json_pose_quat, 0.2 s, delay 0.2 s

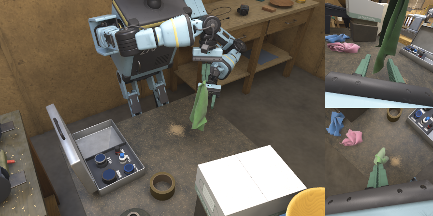R 562 -29 336, 25 -17 -95, -56 -83 1, 2. L 526 30 145, 71 -69 -17, -70 -72 -1, 44. Base. Camera 1238 -627 930, -66 39 -65, 51 86 0
{"right": {"position": [0.562, -0.029, 0.336], "rotation": [0.047, 0.946, -0.286, 0.145], "gripper": 0.002}, "left": {"position": [0.526, 0.030, 0.145], "rotation": [0.239, 0.707, -0.292, 0.598], "gripper": 0.044}, "base": [0.000, 0.000, 0.000]}

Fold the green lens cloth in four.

{"right": {"gripper": 0.003}, "left": {"position": [0.550, 0.040, 0.144], "rotation": [0.310, 0.666, -0.370, 0.568]}}
